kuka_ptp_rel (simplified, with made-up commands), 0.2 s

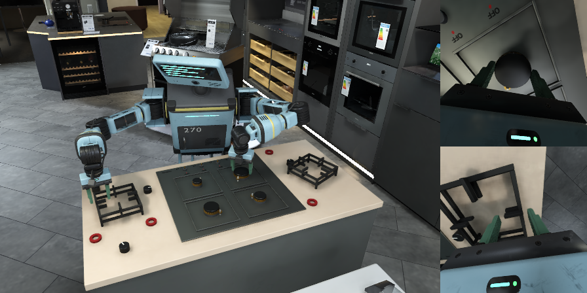R joints 118 49 -78 63 -96 100 -6, 611 -440 950, -1 -1 -100, 35 -94 1, 57. L joints 133 41 -105 119 -75 87 49, 400 176 912, -17 8 -98, 44 90 0, 75. Torso joints 378. Base. Camera 1756 -49 1812, -87 8 -49, 9 100 0

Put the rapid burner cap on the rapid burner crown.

R: PTP_REL {A1 -0.61, A2 0.20, A3 -0.06, A4 0.25, A5 -0.08, A6 -0.63, A7 0.04}
L: GRIP(63.7)
